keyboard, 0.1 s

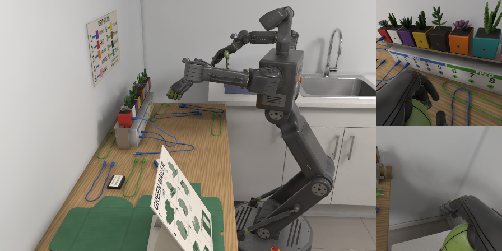R 188 565 2127, -27 91 -33, -78 0 63, 96, tips 15 -12 123, 21 106 124, 4 106 125, -13 107 122, -28 104 102. L -81 652 1792, -28 91 32, 75 0 66, 9, tips 17 -30 106, 18 -64 108, 6 -44 74, -10 -41 66, -22 -40 59. Base. Camera 764, 0 41 91, 100 1 0

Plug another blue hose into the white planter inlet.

L> d8 f5 w19
